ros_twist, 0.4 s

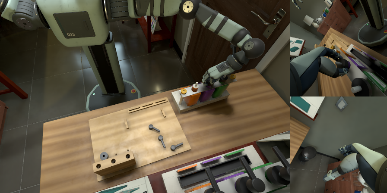R 478 -329 1238, 0 1 -100, 96 -29 0, 81, tips 13 -10 103, 18 89 104, 3 90 105, -11 90 102. L 385 579 947, 0 0 -100, -14 99 0, 31, tips 14 -17 104, 20 -60 106, 5 -60 105, -9 -36 47. Base. Camera 813 277 1536, -54 1 -84, 7 100 -3

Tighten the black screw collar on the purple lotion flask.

right_twist: {linear: {x: -0.005, y: 0.001, z: 0.002}, angular: {x: 0.00, y: 0.00, z: 0.00}}
right_gripper: {position: 0.081}
right_thumb: {thumb_x: 0.000, thumb_y: 0.000, thumb_z: 0.000}
right_index: {index_x: 0.000, index_y: 0.000, index_z: 0.000}
right_middle: {middle_x: 0.000, middle_y: 0.000, middle_z: 0.000}
right_ring: {ring_x: 0.000, ring_y: 0.000, ring_z: 0.000}
left_twist: {linear: {x: 0.000, y: -0.005, z: -0.004}, angular: {x: -0.01, y: 0.02, z: 1.46}}
left_gripper: {position: 0.043}
left_thumb: {thumb_x: -0.001, thumb_y: 0.018, thumb_z: 0.001}
left_index: {index_x: 0.000, index_y: -0.019, index_z: 0.000}
left_middle: {middle_x: 0.000, middle_y: -0.019, middle_z: 0.001}
left_ring: {ring_x: 0.000, ring_y: 0.002, ring_z: 0.008}
cmd_vel: {linear: {x: 0.000, y: 0.000}, angular: {z: 0.000}}
